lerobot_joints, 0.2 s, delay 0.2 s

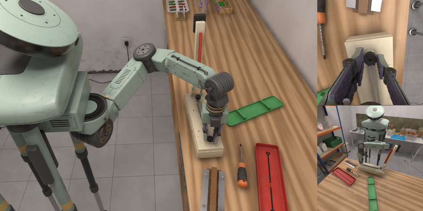R joints -61 103 73 113 -109 -99 40, 651 15 97, 0 0 -100, -100 10 0, 24. Torso joints 602. Base. Camera 438 -662 889, 2 73 -68, 100 -4 -1
{"j1.pos": -61.0, "j2.pos": 103.3, "j3.pos": 73.5, "j4.pos": 113.5, "j5.pos": -108.7, "j6.pos": -99.4, "j7.pos": 39.7, "grip.pos": 20, "t1.pos": 602.0, "forward.pos": 0.0, "left.pos": 0.0, "turn_left.pos": 0.0}

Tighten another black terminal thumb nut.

{"j1.pos": -61.1, "j2.pos": 103.1, "j3.pos": 73.4, "j4.pos": 113.8, "j5.pos": -108.6, "j6.pos": -99.4, "j7.pos": 71.3, "grip.pos": 11, "t1.pos": 602.3, "forward.pos": -0.1, "left.pos": 0.0, "turn_left.pos": 0.0}
